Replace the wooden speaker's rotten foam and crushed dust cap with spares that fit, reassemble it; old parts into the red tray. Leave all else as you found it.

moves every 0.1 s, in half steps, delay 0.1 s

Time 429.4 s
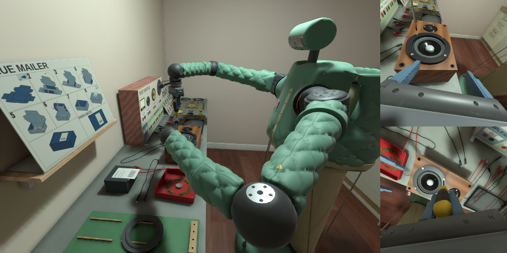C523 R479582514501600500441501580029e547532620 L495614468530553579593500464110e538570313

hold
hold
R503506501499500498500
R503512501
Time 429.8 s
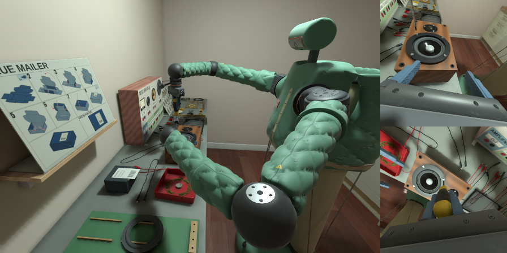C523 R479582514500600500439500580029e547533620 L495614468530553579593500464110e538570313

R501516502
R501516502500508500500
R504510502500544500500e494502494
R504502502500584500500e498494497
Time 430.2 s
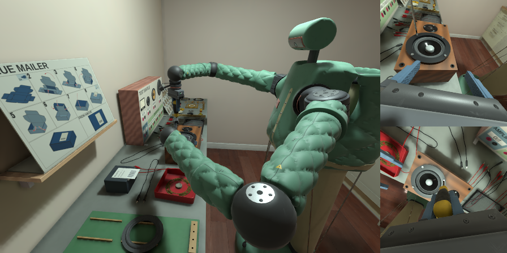C523 R479586514501600500441500581029e547534620 L495614468530553579593500464110e537570313

R504500502500604500500
R503500501500606500500
R503500501500608500500
R504500502498608501500e497492495
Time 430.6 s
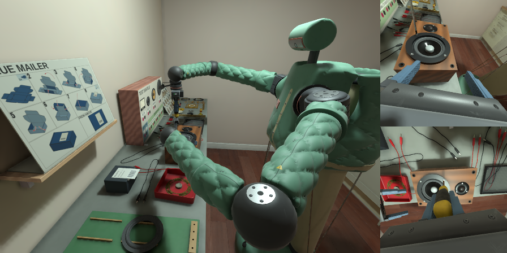C523 R479586514500600500517500599029e548531620 L495614468530553579593500464110e537570313

R504500502498608501500
R504500502498606501500
R503500501500606500500
R503502501500606500500e492494491
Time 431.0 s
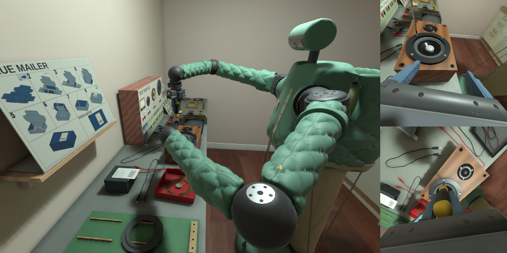C523 R479586514500600500583501555029e548529621 L495614468530553579593500464110e537570313

R503502501498606501500
R504500502498606501500e497492495
R504500502498606501500
R503500501500606500500
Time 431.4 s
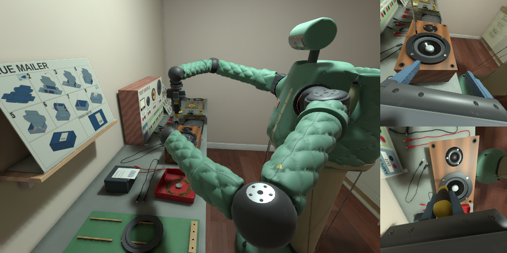C523 R480586514499600500598500478029e549525620 L495614468530553579593500464110e537570313

R503502501500606500500e491494489
R503500501498606501500
R504500502498606501500e494492490
R503500501500604500500
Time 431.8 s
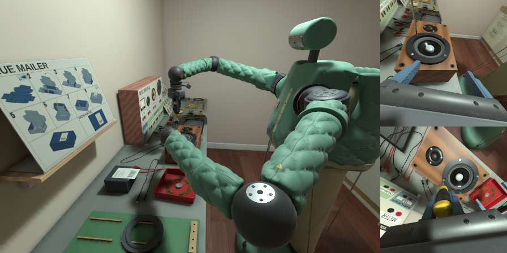C523 R480586514500600500559501420029e549523620 L495614468530553579593500464110e537570313

R503500501500608500500
R503500501500608500500e494490490
R502500503500608500500
R503500501500612500500
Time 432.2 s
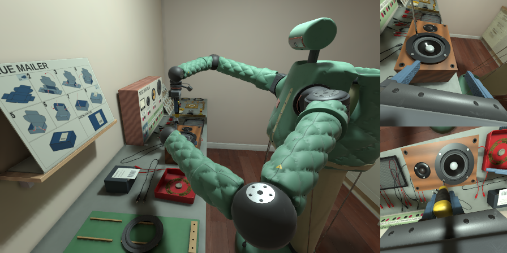C523 R480586514500600501484501401029e549519619 L495614468530553579593500464110e537570313

R503500501500610500500e494488490
R503500501500610500500
R502500503500612500500
R504500502500604500500e495484487
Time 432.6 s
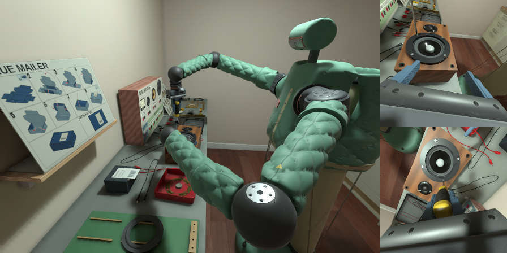C523 R480586514500600500415500447029e549515618 L495614468530553579593500464110e537570313

R504492502500562500500
R503484501500506500500
R503486501500450500500
R504492502500410500500
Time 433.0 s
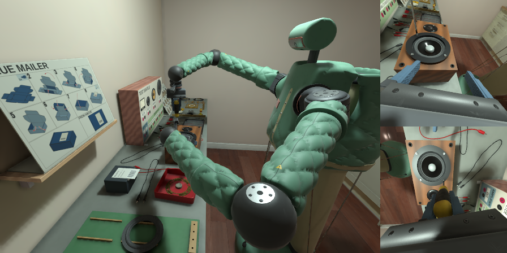C523 R479584514500600500401500484029e550513618 L495614468530553579593500464110e537570313

R504496502500394500500
R502496503500392500500e489524497
R504498502500392500500
R504496502500394500500
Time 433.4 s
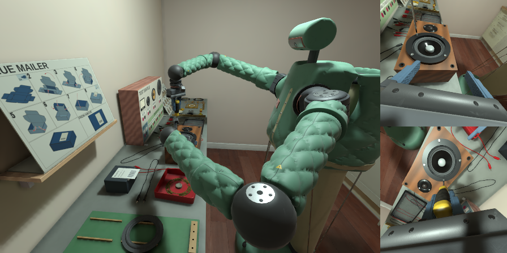C523 R480584514500600501442501418029e550517619 L495614468530553579593500464110e537570313

R504496502500392500500e490528499
R501498502498390501500
R501498502498390501500e492522498
R502498503500394500500
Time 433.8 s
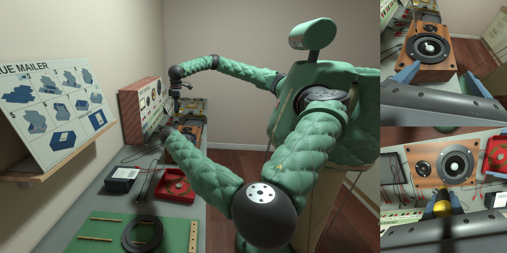C523 R480584514499600500521500402029e549521620 L495614468530553579593500464110e538570313

R504496502500390500500
R503496501500392500500e491522496
R501496502500390500500
R503498501500392500500
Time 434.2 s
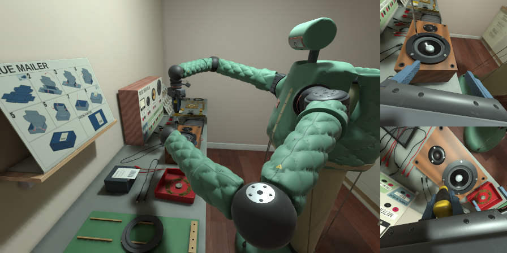C523 R480584514499600500581501441029e549524620 L495614468530553579593500464110e538570313

R504498502500392500500e490522494
R502496503500394500500
R501496502499390498500e492516495
R503498501499390498500
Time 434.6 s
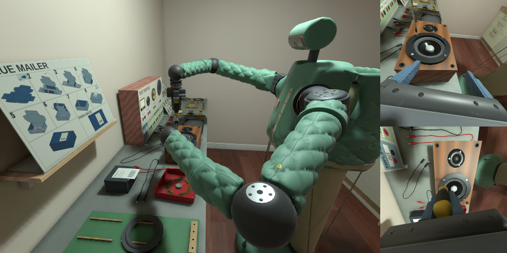C523 R479584514500600500596500529029e548528621 L495614468530553579593500464110e538570313

R502496499500392500500
R503498501500392500500e489520493
R503498501500392500500
R503496501498390501500e491516493
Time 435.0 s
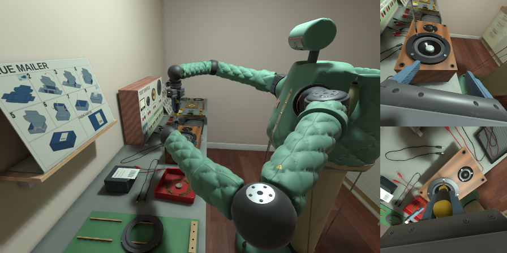C523 R479584514500600500553500585029e548530621 L495614468530553579593500464110e538570313

R503498501500394500500
R504504502500428500500
R504512502500470500500
R504508502
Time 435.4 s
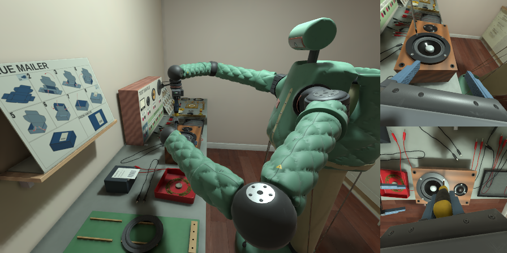C523 R479585514501600500483500598029e547534621 L495614468530553579593500464110e538570313

R503502501500504500500
R503500501500538500500
R503500501500582500500e493500492
R502500503499604498500e498492497
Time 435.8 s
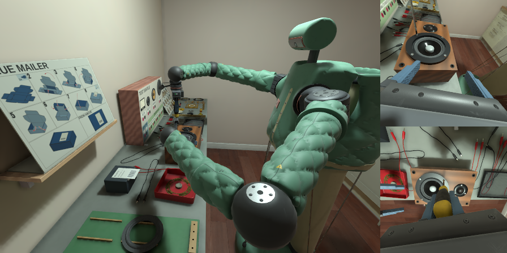C523 R479586514500600500502500600029e547533620 L495614468530553579593500464110e538570313

R502500503497612499500
R504500502500612500500
R504500500500610500500e493496492
R503500501500606500500
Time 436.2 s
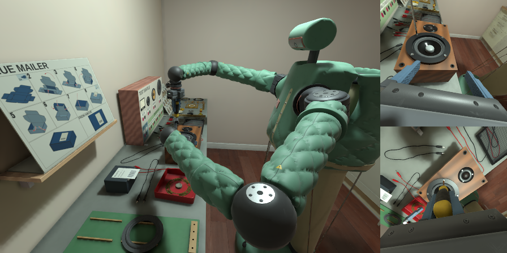C523 R479586514500600500568500573029e548531621 L495614468530553579593500464110e537570313

R504500502500604500500
R504500502500604500500e497494495
R504500502500604500500
R503500501500608500500
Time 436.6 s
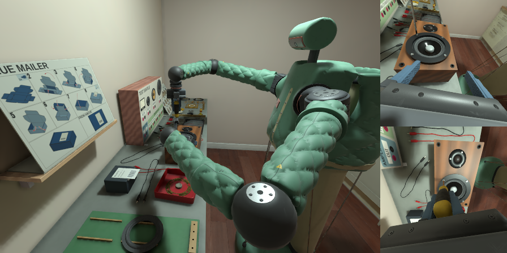C523 R479586514500600500600500491029e548527620 L495614468530553579593500464110e537570313

R503500501500606500500e492494491
R504500502500610500500
R504500502500610500500e496490493
R503500501500610500500
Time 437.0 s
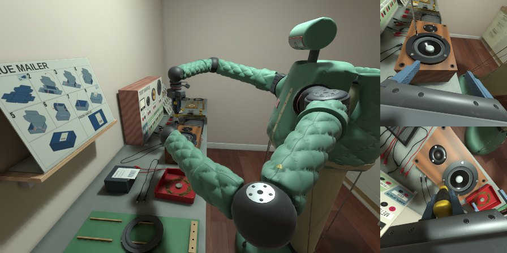C523 R479586514500600500570500428029e548525620 L495614468530553579593500464110e537570313

R503500501500610500500
R503500501501610502500e495488491
R503500501500612500500
R503500501500610500500
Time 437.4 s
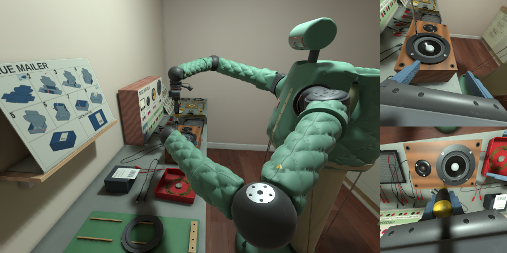C523 R480586514500600500493500400029e549521619 L495614468530553579593500464110e537570313

R503500501500612500500e494490490
R504500502500610500500
R504500502500608500500
R504500502500610500500e493488488
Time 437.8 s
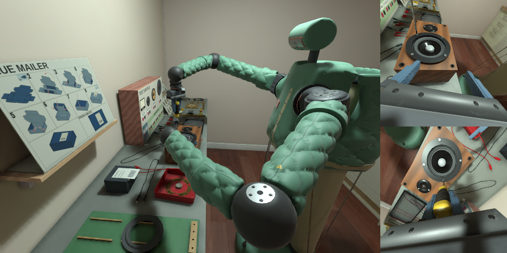C523 R480586514500600500421500438029e549518619 L495614468530553579593500464110e537570313

R501500502500590500500
R503500501500546500500
R504500502500512500500
hold
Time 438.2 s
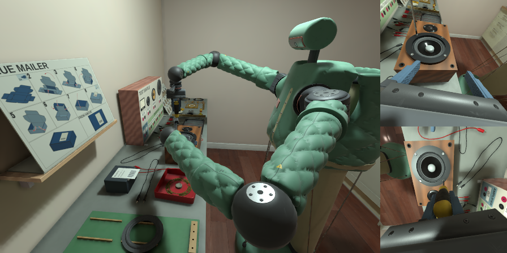C523 R480586514500600500400500496029e550514618 L495614468530553579593500464110e537570313

hold
R503492501500490500500
R503486501500474500500
R503486501500442500500
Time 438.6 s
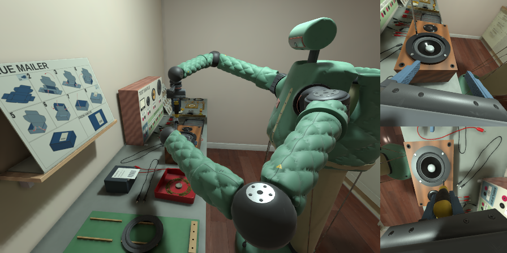C523 R479585514500600500400500491029e550515618 L495614468530553579593500464110e537570313

R504492502500410500500e491520496
R504496502500392500500e492520498
R504496502500392500500
R504496502500392500500
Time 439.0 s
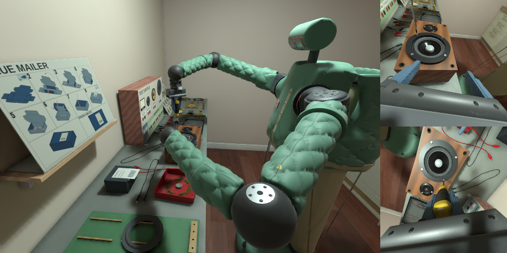C523 R480585514500600500428501431029e549518619 L495614468530553579593500464110e537570313

R502496503500390500500
R502498503498392501500e492522498
R503496501498394501500
R504498502500390500500
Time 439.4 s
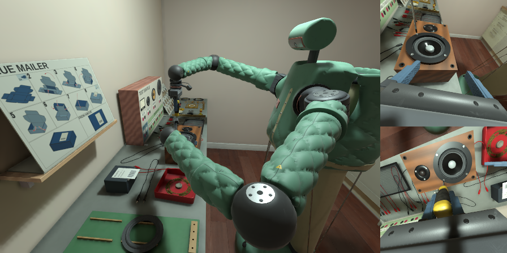C523 R480584514500600500492500400029e549521620 L495614468530553579593500464110e538570313

R502498503500392500500
R501496502500392500500e491522496
R503498501500392500500
R503498501500392500500e494516497
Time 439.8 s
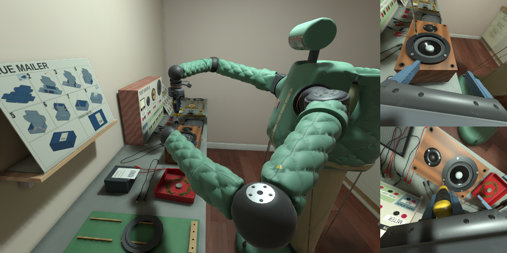C523 R480584514500600500568500427029e549525620 L495614468530553579593500464110e538570313

R502498503500392500500
R501494502500392500500
R503496501499392498500e490520494
R503498501499390498500
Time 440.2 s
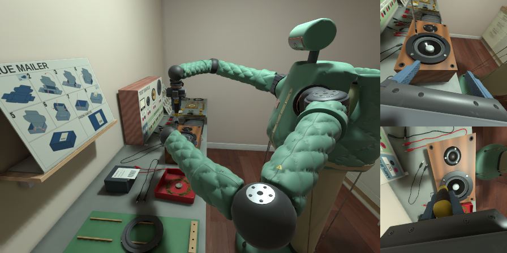C523 R479584514500600500599500510029e548528621 L495614468530553579593500464110e537570313

R503498501500392500500
R503498501498392501500e491518493
R503496501498392501500
R503496501500392500500
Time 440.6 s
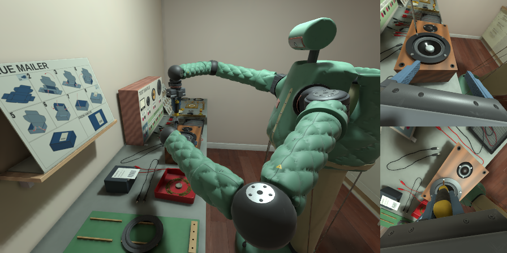C523 R479584514500600499560501580029e548531621 L495614468530553579593500464110e537570313

R503498501500392500500e490514492
R503498501500394500500
R502504503500432500500
R504512502500476500500
